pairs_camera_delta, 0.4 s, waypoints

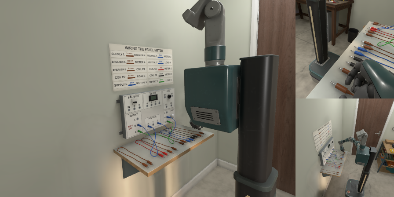R 423 243 1189, 43 89 -18, -64 16 -75, 11, tips 18 28 106, 18 66 108, 6 43 74, -10 40 66, -22 39 60. Base. Camera 474, -6 -99 -15

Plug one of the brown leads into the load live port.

position x=-5 y=+27 z=-13 rotation rx=-0.8 ry=+1.6 rz=-0.3 grip=+1 thumb thumb_x=+0 thumb_y=+0 thumb_z=+0 index index_x=+0 index_y=+0 index_z=+0 middle middle_x=-1 middle_y=+0 middle_z=+0 ring ring_x=+0 ring_y=+0 ring_z=+0 little little_x=+0 little_y=+0 little_z=+0 | base forward=+0 left=+0 turn_left=+0.0
